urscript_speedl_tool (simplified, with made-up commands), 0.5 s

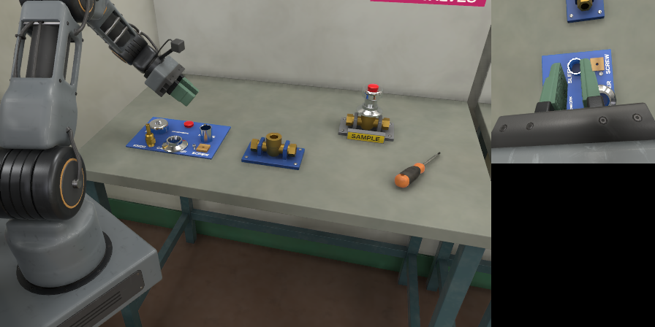R -152 475 980, 75 64 -17, -21 -2 -98, 20. Base. Camera 1430, -1 57 82, 100 2 0

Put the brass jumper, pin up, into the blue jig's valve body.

speedl(in_tool([-0.048, -0.072, 0.001, 0.11, -0.08, -0.06]), a=5)
rq_move(201)
set_base([0.000, 0.000, 0.000])
